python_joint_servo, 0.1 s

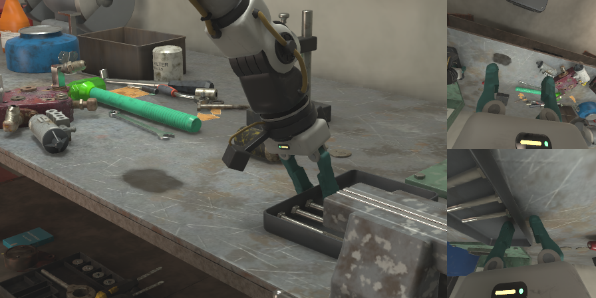R joints 2 73 -5 66 -14 22 8, 621 -265 22, 31 -19 -93, 1 98 -20, 24. L joints -22 14 3 112 -1 54 25, 402 23 278, 0 0 -100, 0 100 0, 72. Torso joints 742. Camera -29 -799 373, 64 69 -33, 73 -68 -2
right.servo_j([0.042, 1.282, -0.089, 1.145, -0.244, 0.389, 0.138])
right.gripper.move(0.024)
left.servo_j([-0.377, 0.243, 0.057, 1.949, -0.018, 0.950, 0.442])
left.gripper.move(0.072)
torso.move(0.742)

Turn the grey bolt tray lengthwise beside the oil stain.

right.servo_j([0.042, 1.281, -0.089, 1.146, -0.244, 0.389, 0.139])
right.gripper.move(0.003)
